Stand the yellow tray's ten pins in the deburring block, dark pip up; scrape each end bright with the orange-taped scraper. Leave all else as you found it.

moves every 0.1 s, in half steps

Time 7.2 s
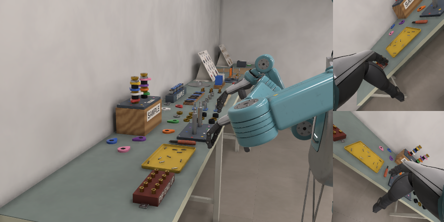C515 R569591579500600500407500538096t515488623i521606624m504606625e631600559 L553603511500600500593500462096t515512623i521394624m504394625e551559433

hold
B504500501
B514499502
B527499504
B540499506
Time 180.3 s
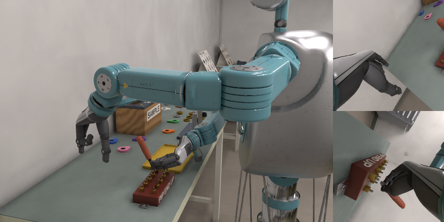C515 R492616505405529494505495400004t518536625i522554625m505555624e565592598 L457585449500600500580500440052t515499625i515408625m506456574e538536399

hold
R501500504
R502498521
R504498539t504534484m500493497
R504498541501498502500
R504500533
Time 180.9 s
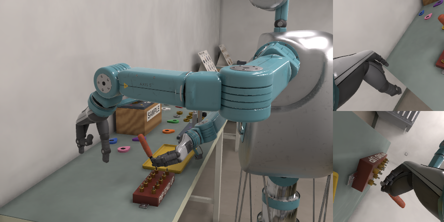C515 R493616512405529493506495400004t517536625i522554625m505555625e567591604 L457585449500600500580500440052t515499625i515408625m506456574e538536399

R501504517
R500508506
R498514501
R501520502
R501514502
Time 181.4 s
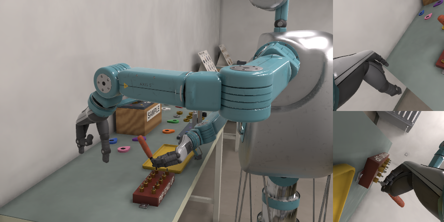C515 R493618514404528493506495400004t516536625i522554625m505556625e569592605 L457585449500600500580500440052t515499625i515408625m506456574e538536399

R501508504
R499506508502502499500
R501506510
R501506504
R503506497
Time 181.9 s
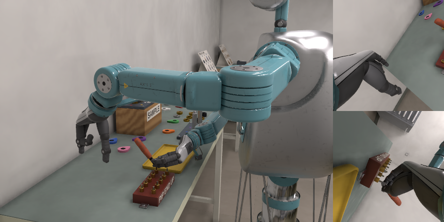C515 R494618515404529494505496400004t515536625i522554625m505556625e570592606 L457585449500600500580500440052t515499625i515408625m506456574e538536399

R504506492
R504504492
R503494495
R503482497
R519480494e494490508
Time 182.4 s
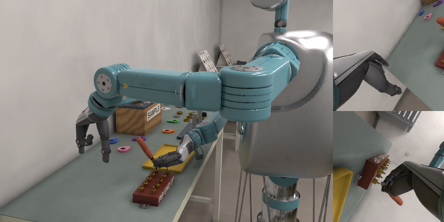C515 R494617513405529494505496400004t516536625i522554625m505556625e569591605 L457585449500600500580500440052t515499625i515408625m506456574e538536399

R539490490
R543496489
R533500490
R516502494
R506510498
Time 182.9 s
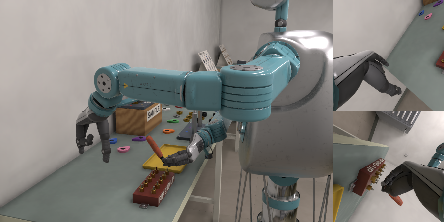C515 R503616511404529494505496400004t516536625i522554625m505556625e571593606 L457585449500600500580500440052t515499625i515408625m506456574e538536399

R500516500
R500518500
R501512502
R501506504
R501506510t508533484m500491495
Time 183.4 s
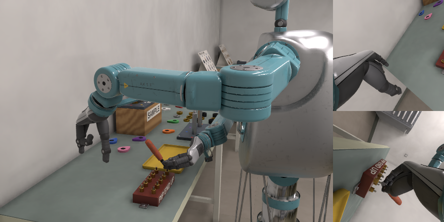C515 R503618511404529494505496400004t515536625i522554625m505556625e573594605 L457585449500600500580500440052t515499625i515408625m506456574e538536399

R501506510
R501506504
R502502496
R502498490m500495498
R502496490i497474486m500498499
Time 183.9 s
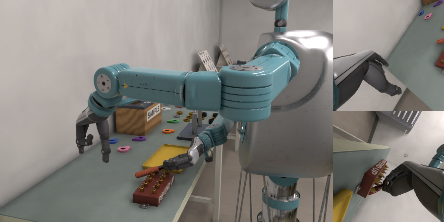C515 R503619511405529494505496400000t514539624i522555626m505548621e573594605 L457585449500600500580500440052t515499625i515408625m506456574e538536399

R502488493
R500478497
R500482500t509529486i497473485
hold
hold
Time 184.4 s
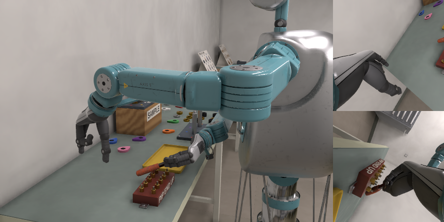C515 R503616511405529494505496400000t514539624i522555626m505548621e572593605 L457585449500600500580500440052t515499625i515408625m506456574e538536399

hold
R500486503
R500470506
R500450516500502494500
R503440529502504487500
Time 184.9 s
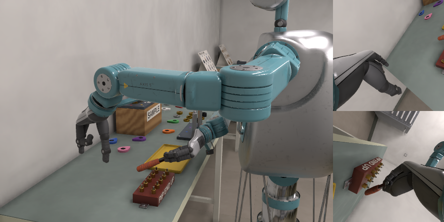C515 R503610512405531494505496400000t514539624i522555626m505548621e569590608 L457585449500600500580500440052t515499625i515408625m506456574e538536399

R507442539505510478500t510529486e454446536
R509454542505514469500e455444530
R510464546506516466500
R511468551506516466500
R514474554504516465500
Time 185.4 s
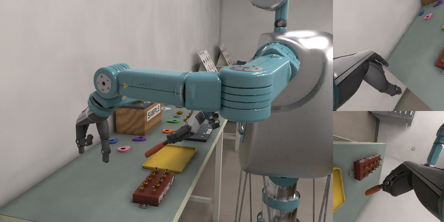C515 R506600524416554506493501400000t514539624i522555626m505548621e559577616 L457585449500600500580500440052t515499625i515408625m506456574e538536399

R514476556503518463500
R515480561503518463500
R516484562502518465500
R516488565500518466500t511529486
R516492568500518466500
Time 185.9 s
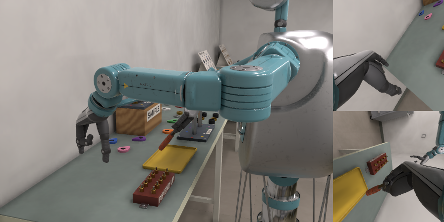C515 R511596541440578519479507403000t514539624i522555626m505548621e558567625 L457585449500600500580500440052t515499625i515408625m506456574e538536399

R515494571498518467500
R518496571497520466500
R518500571497520466500t511529486i497472484
R515502571496520467500
R514504572494520465500
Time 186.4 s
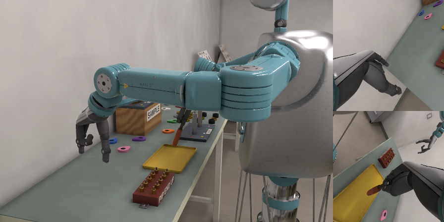C515 R517596560470592524465513407000t515538624i522555626m505548621e566560636 L457585449500600500580500440052t515499625i515408625m506456574e538536399

R514506572493520467500
R513510571493520467500
R513512568493522467500
R510514565491522468500e532484525
R507514564491522471500
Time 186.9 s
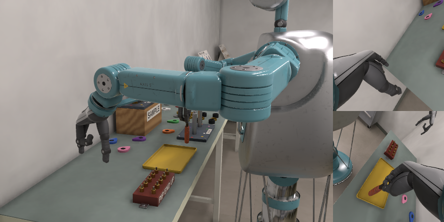C515 R522599578504598520453519414000t515538624i522555626m505548621e576556644 L457585449500600500580500440052t515499625i515408625m506456574e538536399

R506516563491522471500
R506520560490522469500
R504522557488520471500
R501524557490520472500
R497528555492516478500
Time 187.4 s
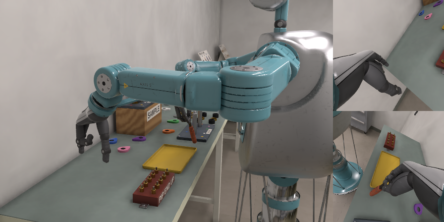C515 R524604594532594506443525422000t515539624i522555626m505548621e582556647 L457585449500600500580500440052t515499625i515408625m506456574e538536399

R494532552494512487500
R492530541498506494500t512529486
R491526529
R483520517
R481518511
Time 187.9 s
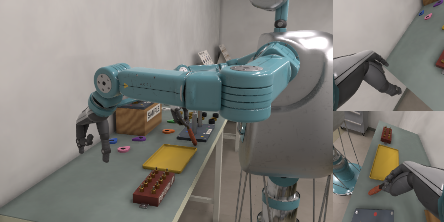C515 R521610603538592501440526424000t515538624i522555625m505548621e582557647 L457585448500600500580500440052t515499625i515408625m506456574e538536399

R479520510
R481520508
R482520507t512529486i497471483
R484518506
hold
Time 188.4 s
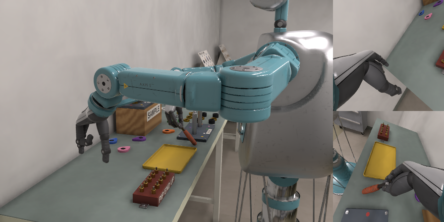C515 R515614605539592501440526424000t515538624i522555625m505547621e577559644 L457585449500600500580500440052t515499625i515408625m506456574e538536399

hold
hold
R503504500t512529486m499512505
Rm500511502
Rm500510502
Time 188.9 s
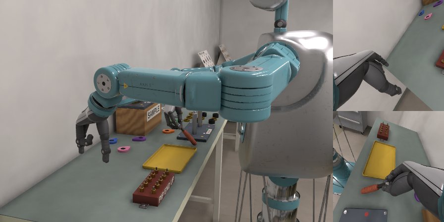C515 R515614605538592502440526424003t516538624i522555625m505557623e577559644 L457585449500600500580500440052t515499625i515408625m506456574e538536399

Rm500510501
Rm500512502
Rm499512502
Rm500509501
hold
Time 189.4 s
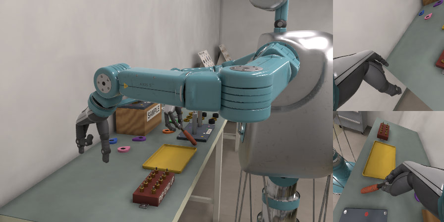C515 R515614605538592502440526424010t516538624i522555625m504572625e577559644 L457585449500600500580500440052t515499625i515408625m506456574e538536399

hold
hold
hold
R498512501501498504500
R491520505503498510500
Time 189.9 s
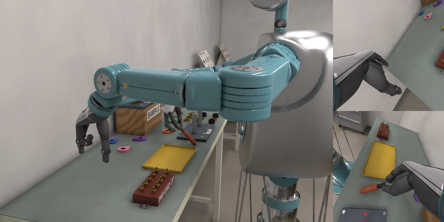C515 R514615606536593502440525424011t517538624i522555625m505573626e577559644 L457585449500600500580500440052t515499625i515408625m506456574e538536399

R485528507504496517500
R482534510505496522500
R482540510505496525500
R484540509505496525500
R488542508505494525500
